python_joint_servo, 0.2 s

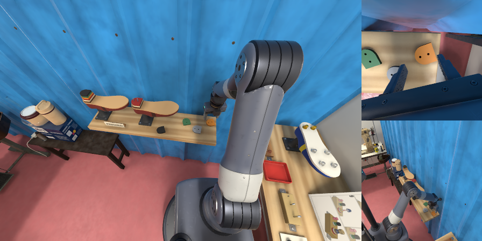R joints 2 39 94 2 42 -14, 511 -15 926, 9 1 -100, 18 -98 0, 64. Torso joints 540. Camera 15 154 1557, 60 1 -80, 2 -100 0
arm.servo_j([0.043, 0.673, 1.642, 0.028, 0.736, -0.248])
arm.gripper.move(0.064)
torso.move(0.540)

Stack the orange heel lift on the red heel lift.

arm.servo_j([0.065, 0.694, 1.646, 0.041, 0.710, -0.343])
